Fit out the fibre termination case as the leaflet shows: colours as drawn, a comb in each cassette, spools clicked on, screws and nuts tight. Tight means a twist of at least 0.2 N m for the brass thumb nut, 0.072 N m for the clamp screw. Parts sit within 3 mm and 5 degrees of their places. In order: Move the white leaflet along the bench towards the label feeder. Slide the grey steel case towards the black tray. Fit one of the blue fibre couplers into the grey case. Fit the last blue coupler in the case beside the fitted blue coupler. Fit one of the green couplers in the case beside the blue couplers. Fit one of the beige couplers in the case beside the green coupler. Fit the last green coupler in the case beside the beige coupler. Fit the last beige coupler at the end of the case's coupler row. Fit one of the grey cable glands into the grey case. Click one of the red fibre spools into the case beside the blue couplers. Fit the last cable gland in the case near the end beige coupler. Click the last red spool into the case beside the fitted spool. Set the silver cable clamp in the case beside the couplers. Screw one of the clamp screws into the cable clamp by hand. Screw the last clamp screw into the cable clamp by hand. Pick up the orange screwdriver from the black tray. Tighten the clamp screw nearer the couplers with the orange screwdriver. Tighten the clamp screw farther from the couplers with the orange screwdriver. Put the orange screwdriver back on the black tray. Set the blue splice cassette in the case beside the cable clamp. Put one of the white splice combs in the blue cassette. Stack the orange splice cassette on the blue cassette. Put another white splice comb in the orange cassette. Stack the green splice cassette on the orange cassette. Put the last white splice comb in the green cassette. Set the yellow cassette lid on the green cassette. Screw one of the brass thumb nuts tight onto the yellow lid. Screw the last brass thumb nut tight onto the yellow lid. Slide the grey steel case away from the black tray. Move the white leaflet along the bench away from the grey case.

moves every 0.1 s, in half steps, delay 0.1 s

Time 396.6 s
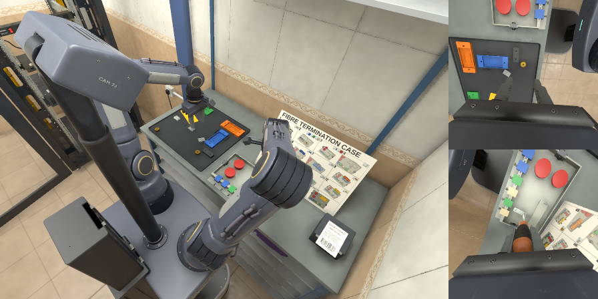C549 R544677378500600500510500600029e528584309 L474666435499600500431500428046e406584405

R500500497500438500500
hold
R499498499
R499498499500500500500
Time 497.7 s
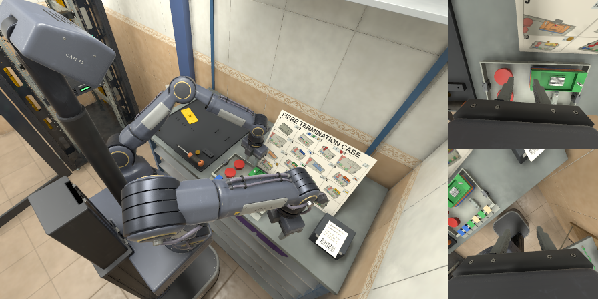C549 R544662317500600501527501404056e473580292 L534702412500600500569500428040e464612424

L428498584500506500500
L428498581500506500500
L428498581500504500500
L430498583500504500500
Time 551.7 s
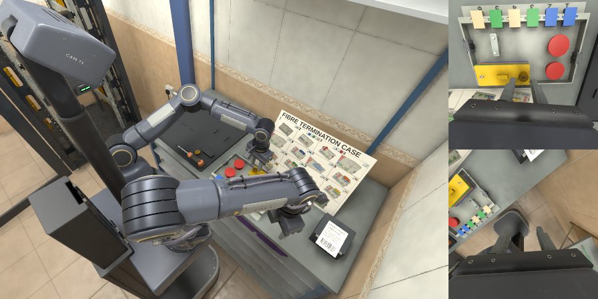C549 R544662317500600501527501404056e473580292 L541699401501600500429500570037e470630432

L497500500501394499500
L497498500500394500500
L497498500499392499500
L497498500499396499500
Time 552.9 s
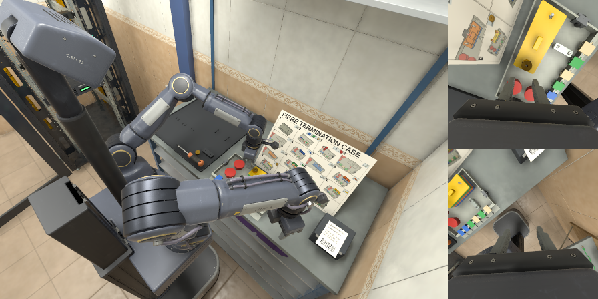C549 R544662317500600501527501404056e473580292 L532699406501600501466501406037e462616432

L416498546500464500500
L416498549500464500500
L416498549499464501500
L415498547499462501500
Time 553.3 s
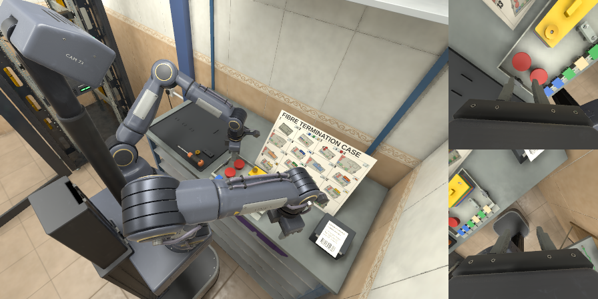C549 R544662317500600501527501404056e473581292 L514699417501600501493501400037e446607439

L418498547500464500500
L416500549500464500500e426474511
L413500549500462500500e425476509
L415498547499462501500
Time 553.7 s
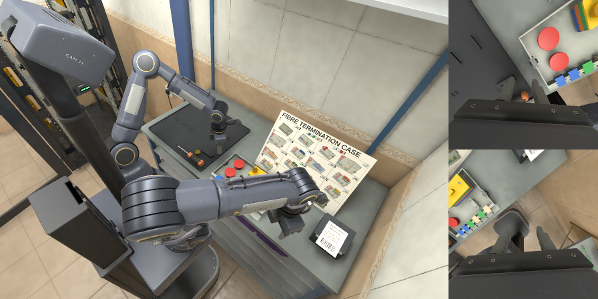C549 R544662317500600501527501404056e473581292 L496699427501600500521500402037e430600441

L416498549499464501500
L416500549500464500500
L419498546500464500500
L420500544501466501500
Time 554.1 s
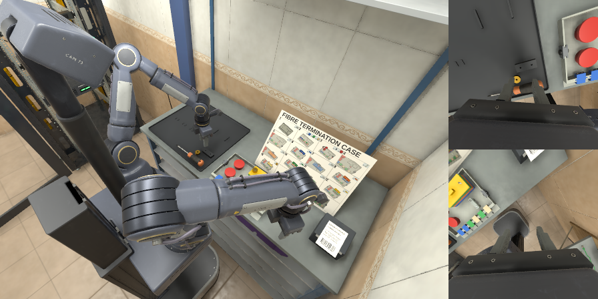C549 R544662317500600501527501404056e473581292 L478699438501600500548500412037e414594440

L423502542501468501500
L440506531500474500500
L463510519500482500500
L482508510
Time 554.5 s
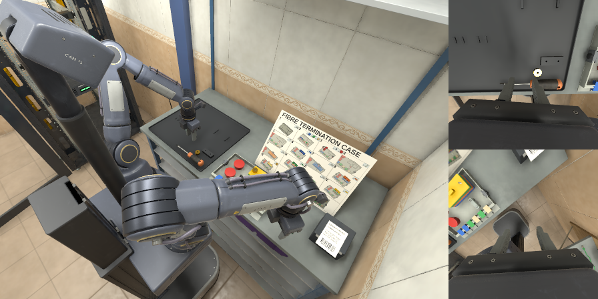C549 R544662317500600501527500404056e473580292 L463699446501600500566500425037e403591436

hold
hold
hold
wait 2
L501500499
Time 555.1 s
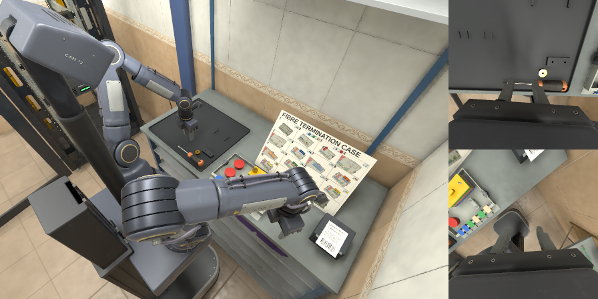C549 R544662317500600501527500404056e473581292 L460701448501600500570500428037e402590436

hold
L500500497
hold
hold
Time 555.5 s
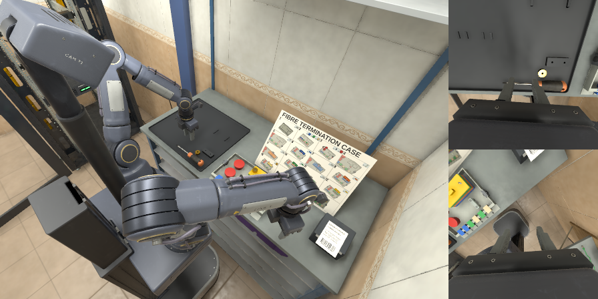C549 R544662317500600501527500404056e473581292 L461701448501600500569500428037e403591436

B500499500
B500490502
B501475505
B501463508
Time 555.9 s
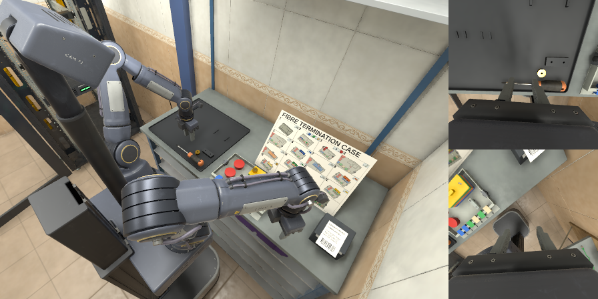C549 R545661316501600500528500404056e474581291 L461701447501600500570499428037e404591435

B501460508
B501469506
B500485504
hold
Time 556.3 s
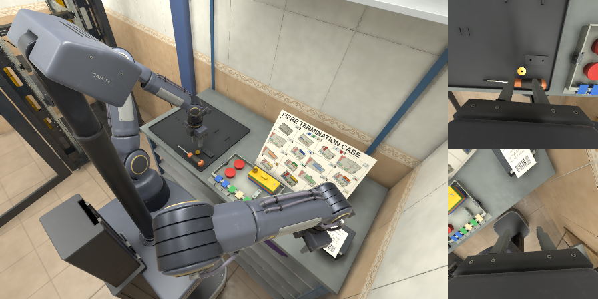C549 R558662307500600501530501404056e487580282 L471701436500600501571500430037e413591424

hold
hold
hold
hold
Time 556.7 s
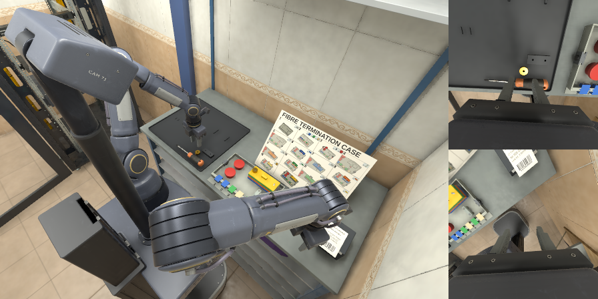C549 R557662309500600500530500405056e487581282 L470701437501600500571500430037e413591424

hold
hold
hold
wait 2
L499526501
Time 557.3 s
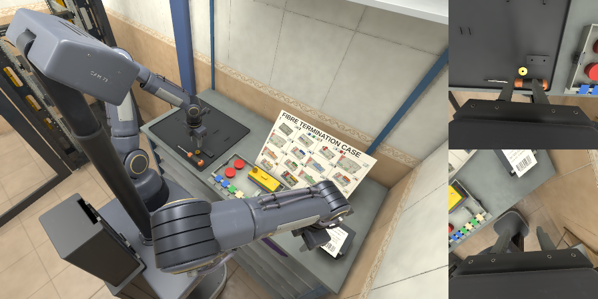C549 R557662308500600501530500405056e487581282 L471701437501600500571500430037e413591424

L499550501
L499556501499498501500
L499546501
L499540499
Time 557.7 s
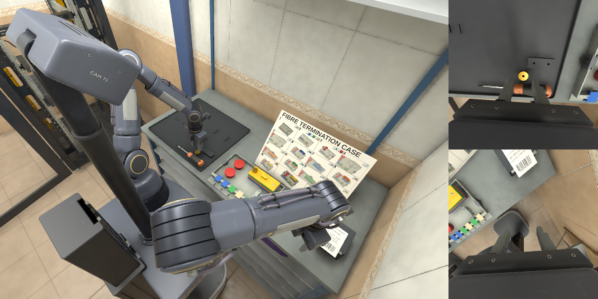C549 R557662308500600501530500405056e487581282 L471711437500600500572500431037e417594429

L497534497
L497530500
L499526499501500499477
L499516499
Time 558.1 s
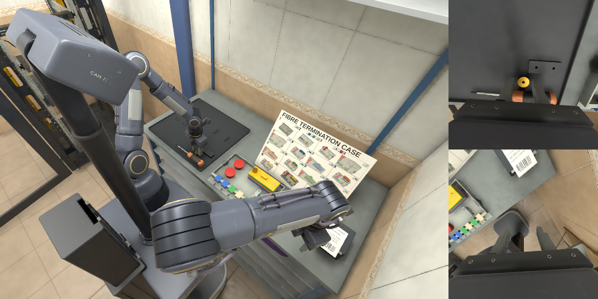C549 R557662308500600501530500405056e487581282 L470718437500600500572500431037e422598433

L499504499500502500500
hold
hold
hold
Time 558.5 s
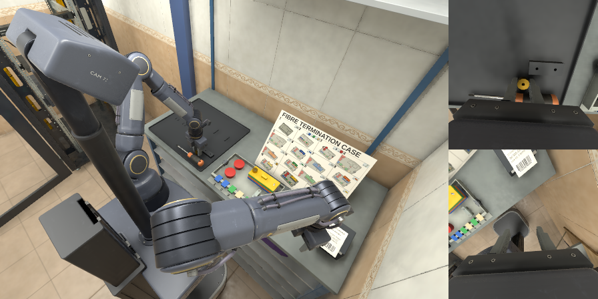C549 R557662308500600501530500405056e487581282 L471720437500600500571500430024e424599434

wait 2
L499472499
L500442497
L507418493500496500500
L519410488500488500500
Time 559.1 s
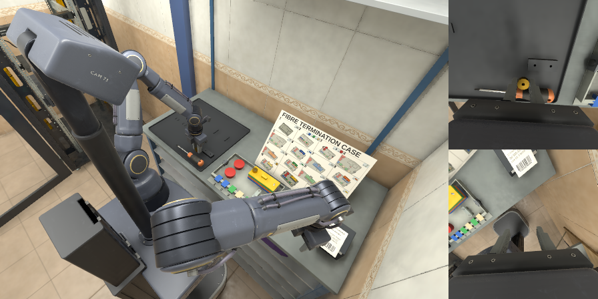C549 R557662308500600500530500405056e487581282 L471711437500600500572500430024e420596431

L539436475500478500500
L559468461500468500500
L571490456500462500500e552508506
L572498455500460500500
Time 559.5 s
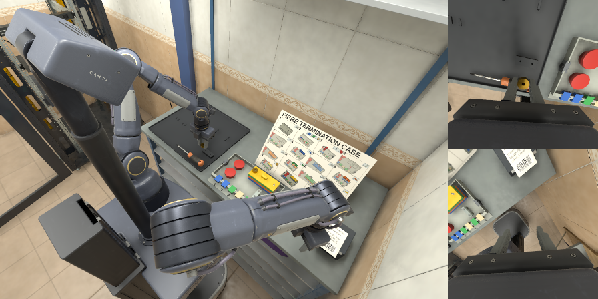C549 R557662308500600500530500405056e487581282 L481700431500600500584500445024e420591424

L569500457500462500500
L570500454500462500500
L570500454500460500500
L568500456501460499500
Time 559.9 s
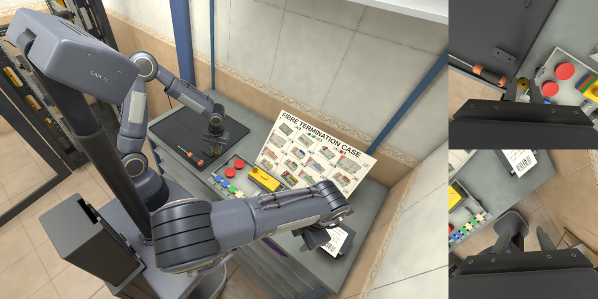C549 R557662308500600500530500405056e487580282 L497700421499600500596501472024e434593424

L568498456501462499500
L568498456500462497500
L571498456500462497500
L568498459500462500500
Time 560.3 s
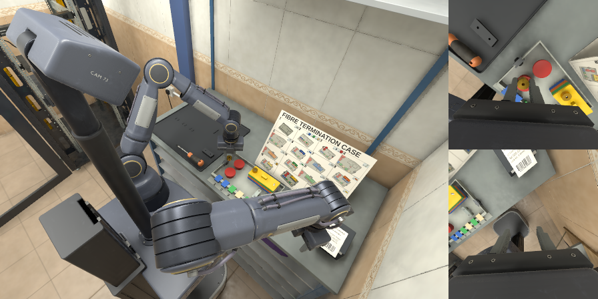C549 R557662308500600500530500405056e487580282 L511700413500600500600500497024e448595419

L568498456500462500500e560522474
L570500454500462500500
L569500457501462499500
L569498457501460499500
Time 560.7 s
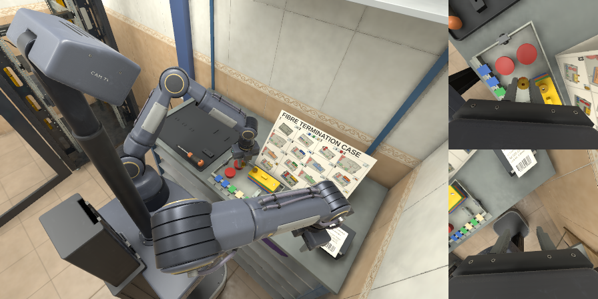C549 R557662308500600501530500405056e487581281 L528700402499600500596501529024e461600413

L568498456500462497500
L568498456500462497500
L567498457500462500500
L568498459500462500500
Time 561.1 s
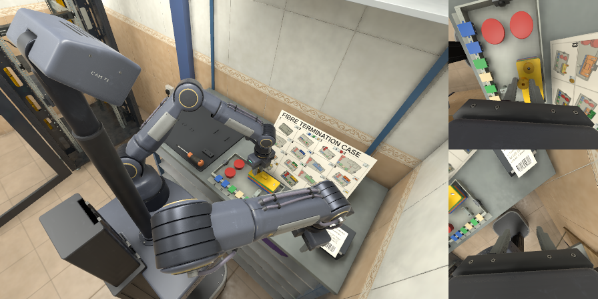C549 R557662308500600501530500405056e487580281 L544700393500600500583500556024e473605404

L567500460501464499500
L562502461501466499500e545548463
L546506468499474499500e535542473
L528510480499482499500e523530481
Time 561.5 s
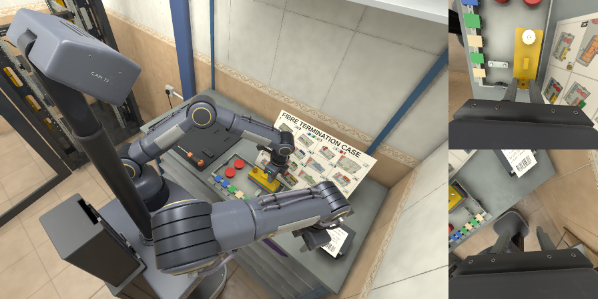C549 R557662308500600501530500405056e487580281 L557700385499600500567500574024e484614394

L512508492
L501502499
hold
hold
hold
